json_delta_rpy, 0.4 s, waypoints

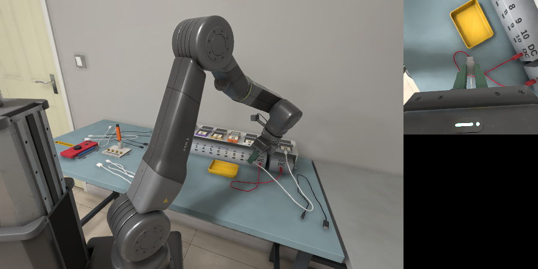R 452 268 124, -25 30 -92, 77 64 0, 15. Base. Camera 144 -355 505, 15 91 -40, 99 -14 5

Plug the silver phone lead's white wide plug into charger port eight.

{"arm": {"position": {"x": -5.7, "y": 17.8, "z": 4.2}, "rotation": {"roll": 0.2, "pitch": 0.2, "yaw": -10.4}, "grip": 0.00}}
